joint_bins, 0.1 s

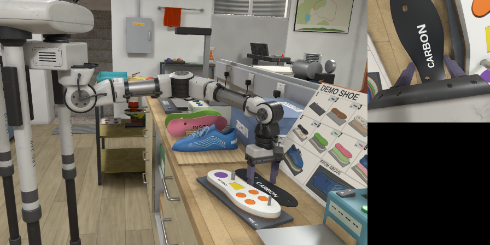R joints -21 97 100 70 -100 -83 19, 857 -140 12, 1 0 -100, -91 -41 -1, 75. Torso joints 686. Base. Camera 626 -1043 445, -2 96 -27, 100 4 4

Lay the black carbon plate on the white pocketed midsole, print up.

128 130 126 129 127 126 126 153 128 128 128 128
